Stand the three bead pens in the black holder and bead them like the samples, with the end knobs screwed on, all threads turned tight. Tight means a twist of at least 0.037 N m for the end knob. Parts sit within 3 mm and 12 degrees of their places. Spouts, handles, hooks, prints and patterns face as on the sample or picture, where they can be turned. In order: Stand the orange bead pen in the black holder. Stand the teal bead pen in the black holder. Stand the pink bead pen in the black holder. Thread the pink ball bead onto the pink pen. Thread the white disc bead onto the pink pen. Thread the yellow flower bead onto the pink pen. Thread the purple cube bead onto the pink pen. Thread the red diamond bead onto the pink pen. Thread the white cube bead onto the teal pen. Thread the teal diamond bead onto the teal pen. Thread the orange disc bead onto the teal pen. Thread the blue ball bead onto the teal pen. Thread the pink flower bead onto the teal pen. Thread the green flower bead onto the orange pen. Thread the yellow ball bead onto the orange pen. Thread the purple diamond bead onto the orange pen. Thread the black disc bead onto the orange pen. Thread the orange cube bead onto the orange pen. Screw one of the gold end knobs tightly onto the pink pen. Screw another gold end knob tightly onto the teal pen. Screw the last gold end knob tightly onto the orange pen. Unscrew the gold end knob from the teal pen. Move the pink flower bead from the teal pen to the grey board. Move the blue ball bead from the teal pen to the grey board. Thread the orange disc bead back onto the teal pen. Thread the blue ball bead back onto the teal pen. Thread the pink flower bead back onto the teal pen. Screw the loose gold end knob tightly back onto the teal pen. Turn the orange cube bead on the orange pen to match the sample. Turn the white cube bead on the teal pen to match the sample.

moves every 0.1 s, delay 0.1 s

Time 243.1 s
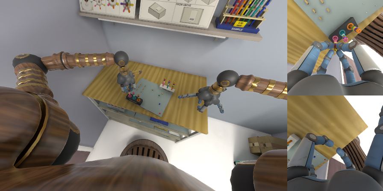C556 R602655329500600500461500408018t500481663i646500657m500519663r354500658e672554258 L470653364500600501596500472016t500518678i518500678m500482679r481500679e369574336

L500499499500489500500
L500499499500505500500t500495500i495500500m500505500r506500500
L499500499500528500500i496500498m500504498r504500498e501493502
L499500499500542500500t500495497i493500496m500508496r507500496
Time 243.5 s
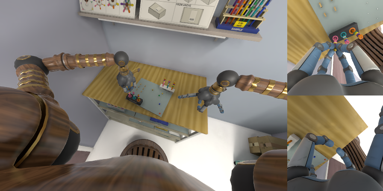C556 R602655329500600500461500408018t500481663i646500657m500519663r354500658e672554258 L470653364500600500597500474010t500514679i515500680m500485680r485500680e370574337

L500499499500546500500t500494496i491500494m500510494r509499494e501488503
L500499499500546500500i491500495
L499499499500545500500i492500496e503490503
L499500499500545500500
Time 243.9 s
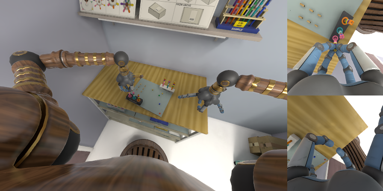C556 R602655329500600500461500408018t500481663i646500657m500519663r354500658e672554258 L470653364500600500557500418007t500513678i513500678m500486679r486500678e370569337

L499499499500546500500m500508496e501490502
L499499499499546500500
L500499499499545500500e502491503
L500500500500545500500
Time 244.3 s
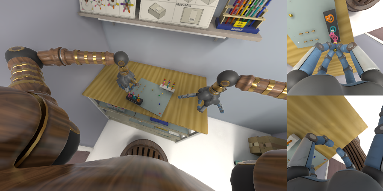C556 R602655329500600500460500408018t500481663i646500657m500519663r354500658e672554258 L470653364500600499490500401007t500513678i513500678m500486679r486500678e370565338

L499499500500545500500e503491503
L499499499500545500500
L499500499500545500500
L499500499500546500500e504493503
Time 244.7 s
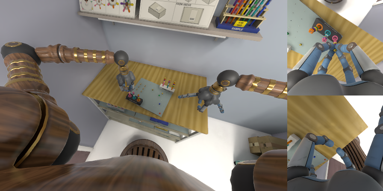C556 R602654329500600500461500408018t500481663i646500657m500519663r354500658e672554258 L470653364500600500428500431007t500513678i513500678m500486679r486500678e371561339

L500499499500546500500
L500499499500545500500e504493503
L500500499500546500500
L499499499500547500500e505494503
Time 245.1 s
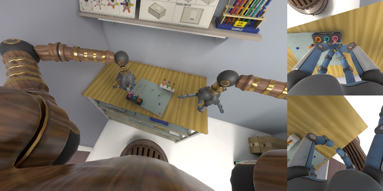C556 R602654329500600500461500408018t500481663i646500657m500519663r354500658e672554258 L470653364500600499400500494007t500513678i513500678m500486679r486500678e372557340

L499499499500547500500
L499499499500547500500e505494503
L499500499500547500500
L500500499500547500500e504493503
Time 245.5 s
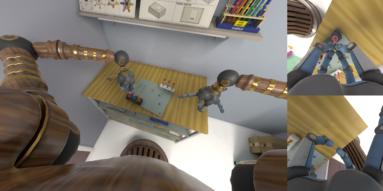C556 R602654329500600500461500408018t500481663i646500657m500519663r354500658e672554258 L470653364499600499422500563007t500513678i513500678m500486679r486500678e373554340

L500499499500548500500
L499499499500548500500e503494502
L499500499500547500500
L499499499500547500500e504495502
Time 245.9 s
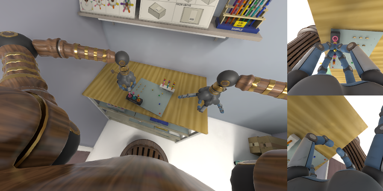C556 R602655329500600500460500408018t500481663i646500657m500519663r354500658e672554258 L470653364499600500485500599007t500513678i513500678m500486679r486500678e374552341

L499499499500547500500
L500499499500547500500e503495502
L500499499500547499500
L499500499500545499500e501496500
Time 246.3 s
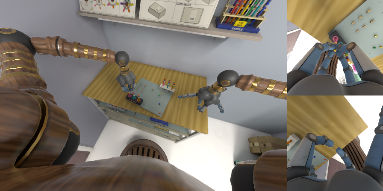C556 R602655329500600500461500408018t500481663i646500657m500519663r354500658e672554258 L470653364499600500555500584007t500513678i513500678m500486679r486500678e374550341

L499500499500529500500
L500499499500511500500
hold
L499499499i492501496m501509495r507500496
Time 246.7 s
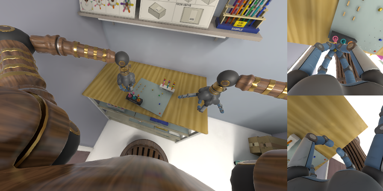C556 R602655329500600500461500408018t500481663i646500657m500519663r354500658e672554258 L470653364499600500581500559007t500513678i513500678m500486679r486500678e375548341

Lt500495498i494501497m501507496r506500497
Lt500498499i497500499m500503499r503500499
Lt500501500i500499500m500499500r500499500
Li501500500r499500500
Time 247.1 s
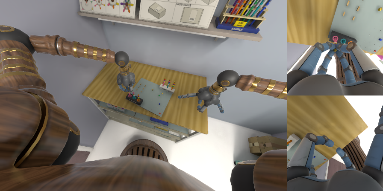C556 R602655329500600500461500408018t500481663i646500657m500519663r354500658e672554258 L470653364499600500581500559008t500514679i514501679m500486679r486501679e375548341

Lt500502500i502500500m500498500r498500500
Lt500502499i503500499m500498499r498500499
Lr498500499
Lt500502500i502500500m500498500
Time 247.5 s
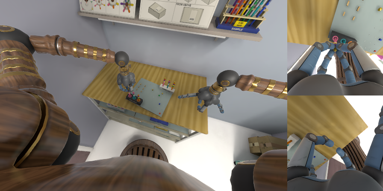C556 R602655329500600500461500408018t500481663i646500657m500519663r354500658e672554258 L470653364499600500581500559013t500516678i516500678m500484678r484500678e375548341

L499499499500498500500r498500501
L499499499500484500500i501500501
L500499499500466500500m500499500
L500500499500456500500t500501500e502505502
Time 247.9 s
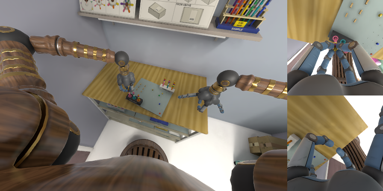C556 R602655329500600500461500408018t500481663i646500657m500519663r354500658e672554258 L470653364499600500562500578015t500518678i518500679m500482679r482500679e374550341

L499500499500453500500m500499500
L499499499501453500500
L499499499501453500500e499506500
L499499499500453500500
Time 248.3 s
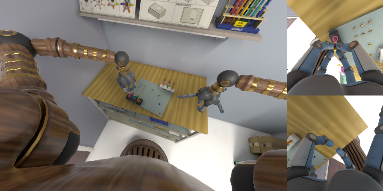C556 R602655329500600500460500408018t500481663i646500657m500519663r354500658e672554258 L470653364499600500494500600017t500518678i518500679m500482679r482500679e373552340

L500499499500452500500e500506501
L500500499500452500500
L500500499500453500500e501507501
L499499499500454500500
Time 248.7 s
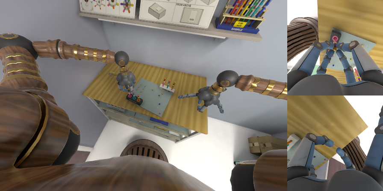C556 R602655329500600500460500408018t500481663i646500657m500519663r354500658e672554258 L470653364500600499428500570017t500518678i518500679m500482679r482500679e373554340

L499498499500455500500e500506500
L499499499500455500500
L500500499500454500500e498506500
L500500499500454500500
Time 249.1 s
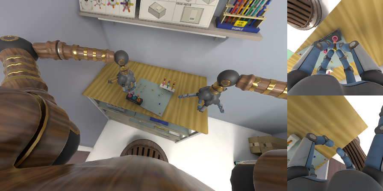C556 R602655329500600500461500408018t500481663i646500657m500519663r354500658e672554258 L470653364500600499400500506017t500518678i518500679m500482679r482500679e372557339

L499499499500455500500
L499499499501455500500e498507499
L500499499501455500500
L500499499500454500500e499508500
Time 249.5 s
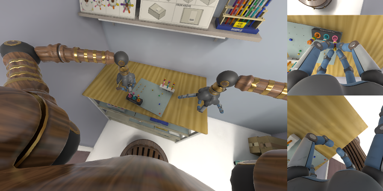C556 R602656329500600500460500408018t500481663i646500657m500519663r354500658e672555258 L470654364500600500420500440017t500518678i518500679m500482679r482500679e371561339

L499499499500454499500
L499499499500455500500e498508499
L499500499500455500500
L500500499500455500500e500510500
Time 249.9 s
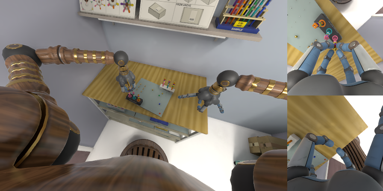C556 R602655329500600500461500408018t500481663i646500657m500519663r354500658e672554258 L470653364500600500478500402017t500518678i518500679m500482679r482500679e370565338

L500499499500454500500
L500499499501454500500e500508500
L499499499501455500500
L499499499500455500500
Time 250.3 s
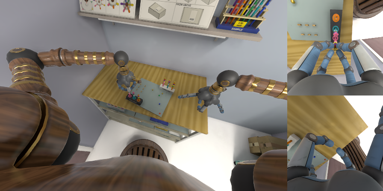C556 R602655329500600500461500408018t500481663i646500657m500519663r354500658e672554258 L470652364500600501547501412017t500518678i518500679m500482679r482500679e370568337

L500499499500455500500e501512500
L500500499500455500500e500508500
L500500499501457500500
L499499499501466500500
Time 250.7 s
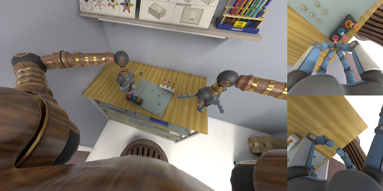C556 R602655329500600500461500408018t500481663i646500657m500519663r354500658e672554258 L470653364500600501593501462017t500518678i518500679m500482679r482500679e370573337

L499499498500476500500t500498501i496500500m500503500r503500500
L500499498500486500500t500496501i494500500m500505500r505500500e501502501
L500499499500498500500t500496500
L500500499500520500500t500495500m500505500r505500500
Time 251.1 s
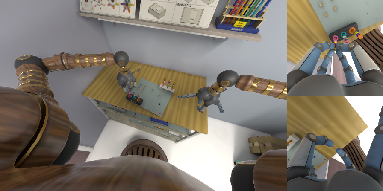C556 R602655329500600500461500408018t500481663i646500657m500519663r354500658e672554258 L470653364500600501599501484011t500515679i514500680m500485679r485500679e370575337

L499500499500539500500t500497498i495500497m500504498r505500497e500490502
L499500499500546500500t500495496i491500494m500508495r509499494
L500500499500546500500t500495496i490500494m500508494
L499499499500545500500i491500495e501490502
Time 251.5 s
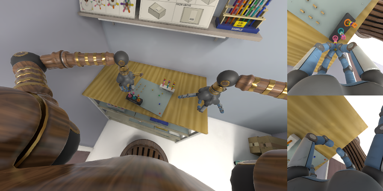C556 R602655329500600500461500408018t500481663i646500657m500519663r354500658e672554258 L470653364500600501569501427008t500514678i513500679m500487678r486500678e370571337

L499499499500545500500m500507496r508500496
L500499499500546500500e502488503
L500499499500546500500
L499499499499545500500
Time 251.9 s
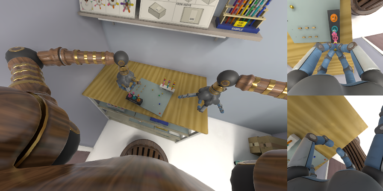C556 R602654329500600500461500408018t500481663i646500657m500519663r354500658e672554258 L470652364500600501505501400008t500514678i513500678m500486678r486500678e370565338

L499500499499545500500e501491502
L499500500500545500500
L499499500500545500500
L499499499500545500500e504492503
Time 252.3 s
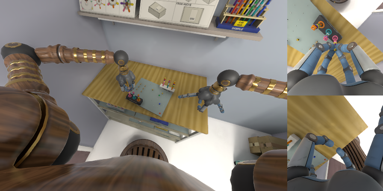C556 R602654329500600500461500408018t500481663i646500657m500519663r354500658e672554258 L470652364501600500439500421008t500514678i513500678m500486678r486500678e370562338

L500499499500546500500
L500499499500546500500
L499500499500545500500e502493502
L499500499500545500500
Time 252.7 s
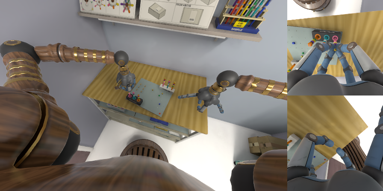C556 R602655329500600500460500408018t500481663i646500657m500519663r354500658e672554258 L470653364500600499402500479008t500514678i513500678m500486678r486500678e371559339

L500499499500545500500
L500499499500546500500e504494503
L499499499500547500500
L499499499500547500500e505493503
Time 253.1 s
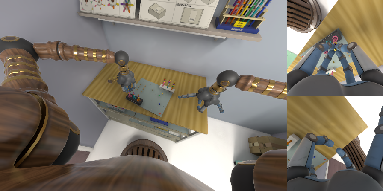C556 R602655329500600500461500408018t500481663i646500657m500519663r354500658e672554258 L470653364500600499413500549008t500514678i513500679m500486678r486500678e372556340

L500500499500547500500
L500500499500547500500e502495502
L499499499500547500500
L499499499500547500500e503493502
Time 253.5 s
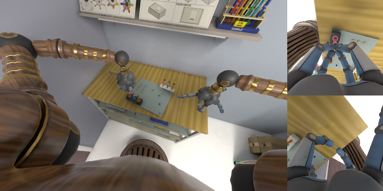C556 R602655329500600500461500408018t500481663i646500657m500519663r354500658e672554258 L470653364499600499468500595008t500514678i513500679m500486678r486500678e373553340

L499499499500547500500
L499499499500548500500e501495501
L500500499500548500500
L500500499500546500500e503495502
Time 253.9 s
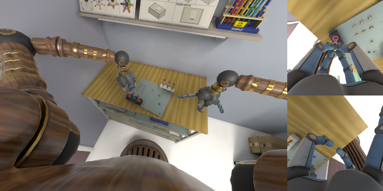C556 R602655329500600500460500408018t500481663i646500657m500519663r354500658e672554258 L470653364499600500540501592008t500514678i513500679m500486678r486500678e374550341

L499499499500545500500
L499499499500537500500
L499499499500519499500
hold
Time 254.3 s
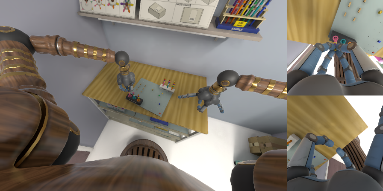C556 R602655329500600500461500408018t500481663i646500657m500519663r354500658e672554258 L470653364499600500580500560008t500514678i513500679m500486678r486500678e374549341

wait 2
Lt500498499i496500498m500504498r505500498
Lt500499500i499500500m500501500r501500500
Lt500501500i501500500m500499500r499500500
Lt500502500i502500500m500498500r498500500
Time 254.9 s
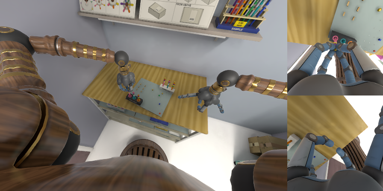C556 R602655329500600500461500408018t500481663i646500657m500519663r354500658e672554258 L470653364500600500580500560009t500514679i514500679m500486678r485500679e374549340

Lt500502499i502500499m500498499r498500499
hold
Lt500501500m500499500
Li503500501m500499501r498500501
L500500499500491500500t500501501m500498501e502499502
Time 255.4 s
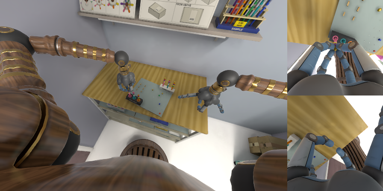C556 R602655329500600500461500408018t500481663i646500657m500519663r354500658e672554258 L470653364500600500580500560013t500517678i516500678m500484678r483500678e374549340

L500500499500472500500t500501501
L500499499500459500500i501500500
L499499499500455500500t500501500e501505501
L499500499500455500500
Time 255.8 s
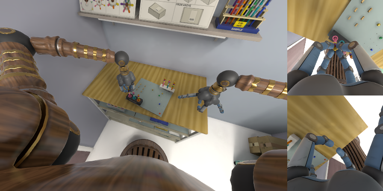C556 R602655329500600500460500408018t500481663i646500657m500519663r354500658e672554258 L470653364500600500545500589016t500518679i518500679m500482679r482500679e374550340

L499500499501455500500
L499499499501454501500e502505502
L500499499500454500500
L500499499500454500500e500505501
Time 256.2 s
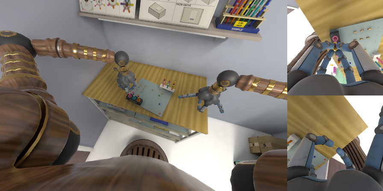C556 R602655329500600500461500408018t500481663i646500657m500519663r354500658e672554258 L470653364499600500476500597017t500518679i518500679m500482679r482500679e373553340

L499500499500453500500
L500500499500453500500e500506501
L500500499500454500500
L500499499500455500500
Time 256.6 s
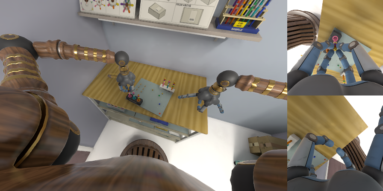C556 R602655329500600500460500408018t500481663i646500657m500519663r354500658e672554258 L470653364499600499418500557017t500518679i518500679m500482679r482500679e373556340

L499500499500455500500e500508500
L499500499501455500500
L500499499501454500500e500507500
L500499499500454500500
